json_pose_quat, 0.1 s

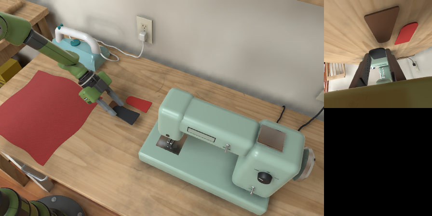R 512 123 47, 49 -52 -70, 73 69 0, 39. Camera 469 -416 788, 21 55 -81, 94 -33 2
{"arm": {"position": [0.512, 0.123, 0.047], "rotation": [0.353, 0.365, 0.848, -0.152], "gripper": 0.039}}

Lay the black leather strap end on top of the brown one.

{"arm": {"position": [0.501, 0.154, 0.034], "rotation": [0.352, 0.364, 0.849, -0.151], "gripper": 0.029}}
